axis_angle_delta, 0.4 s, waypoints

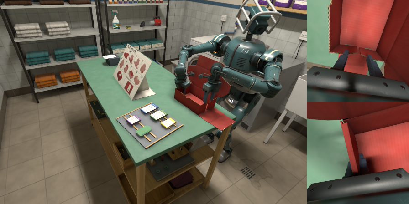R 512 -68 20, -31 -3 -95, -8 100 0, 9. L 507 156 93, 0 -1 -100, -100 -4 0, 51. Base. Camera 1299 750 697, -45 -69 -57, -85 52 4

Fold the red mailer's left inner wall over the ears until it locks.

right position: -1.5 -2.4 -0.2; rotation: 0.18 0.98 0.04 1.9; gripper: 0.0
left position: 0.5 4.6 2.2; rotation: 0.02 0.00 -1.00 19.0; gripper: 0.0
base: 0.0 0.0 0.0
